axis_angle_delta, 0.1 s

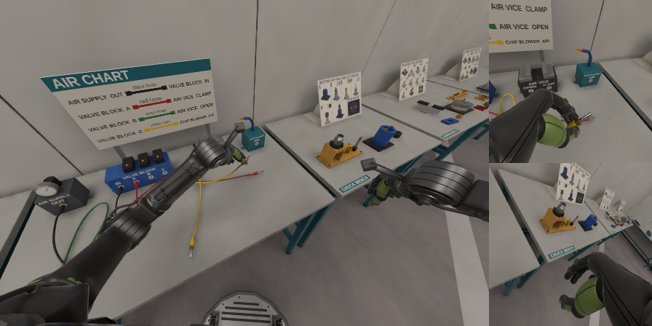R 407 -378 203, 1 0 -100, 86 -51 1, 28, tips 15 25 124, 24 68 125, 6 68 125, -10 40 66, -21 39 60. L 562 30 190, 21 -60 -77, -87 -48 13, 8, tips 16 -36 125, 24 -59 125, 8 -59 125, -10 -43 56, -22 -42 51. Base. Camera 104 2 630, 71 4 -70, 5 -100 0

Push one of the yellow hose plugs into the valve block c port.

right rotation: -0.91 0.42 -0.04 0.1; gripper: 2.8; thumb: 0.0 0.0 0.0; index: 0.0 0.0 0.0; middle: 0.0 0.0 0.0; ring: 0.0 0.0 -0.1; little: 0.0 0.0 0.0
left position: -0.7 2.5 2.0; rotation: -0.36 0.07 0.93 8.8; gripper: 0.0; thumb: 0.4 -2.8 -1.2; index: -0.2 1.3 -0.5; middle: -0.2 1.5 -0.8; ring: 0.0 0.1 0.0; little: 0.1 0.0 0.0
base: 0.0 0.0 0.0
